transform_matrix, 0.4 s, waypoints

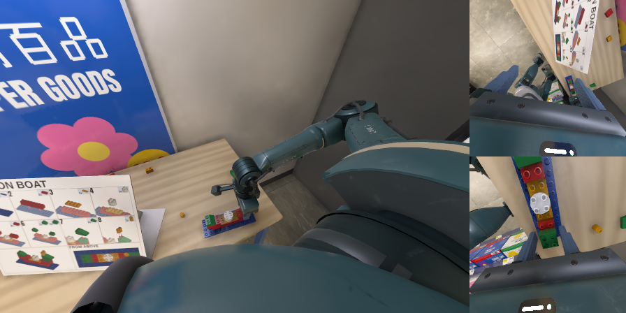R 300 -211 61, 0 -1 -100, 97 -26 1, 44. L 356 268 522, 0 1 -100, 65 -76 -1, 110. Base. Head -33 45. Camera 98 -44 580, 60 -39 -70, -54 -84 0
right matrix: 0.258 0.966 0.004 0.300 0.966 -0.258 -0.008 -0.211 -0.007 0.006 -1.000 0.061; gripper: 0.044
left matrix: 0.762 0.648 -0.005 0.356 0.648 -0.762 0.009 0.268 0.002 -0.010 -1.000 0.522; gripper: 0.110
base: 0.000 0.000 0.000
head: -0.572 0.780

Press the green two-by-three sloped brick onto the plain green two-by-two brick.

right matrix: 0.352 0.936 0.002 0.323 0.936 -0.351 -0.013 -0.230 -0.012 0.006 -1.000 0.114; gripper: 0.052
left matrix: 0.762 0.648 -0.005 0.355 0.648 -0.762 0.008 0.268 0.002 -0.009 -1.000 0.522
head: -0.570 0.779
